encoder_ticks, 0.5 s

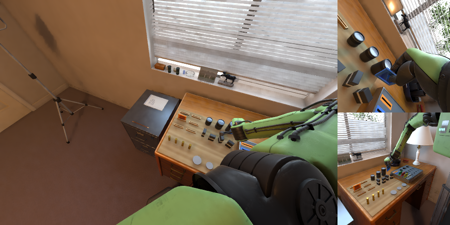R joints -61 85 108 -62 110, 252 -581 155, -17 -36 -92, 72 -68 13, 0, tips 14 39 124, 23 53 125, 6 54 125, -10 43 55. Torso joints 824. Base. Head -28 52. Camera 117 -36 812, 54 -29 -79, -47 -88 0
1355,3018,3277,1337,3304,0,14,39,124,23,53,125,6,54,125,-10,43,55,824,0,0,2048,1730,2639

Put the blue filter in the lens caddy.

1370,3002,3277,1335,3282,0,17,58,116,21,43,121,5,45,120,-10,43,56,824,0,0,1918,1732,2639
